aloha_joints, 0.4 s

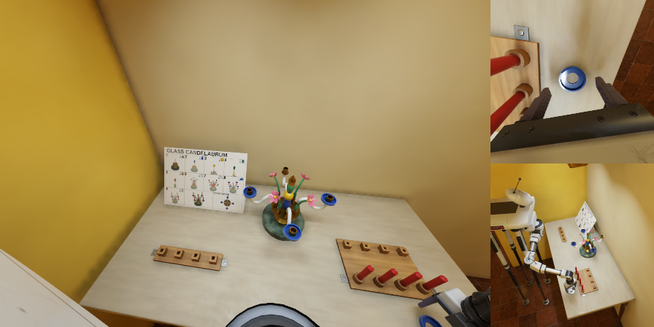R joints 102 87 -103 90 -93 78 -136, 537 -460 830, 0 1 -100, -82 -57 0, 85. Torso joints 680. Base. Camera 250 32 1485, 73 29 -62, 37 -93 0
[1.777, 1.514, -1.789, 1.569, -1.621, 1.355, -2.377, 0.77, 0.680, 0.000, 0.000, 0.000]

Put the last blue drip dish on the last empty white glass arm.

[1.767, 1.476, -1.827, 1.539, -1.661, 1.311, -2.384, 0.77, 0.680, 0.000, 0.000, 0.000]
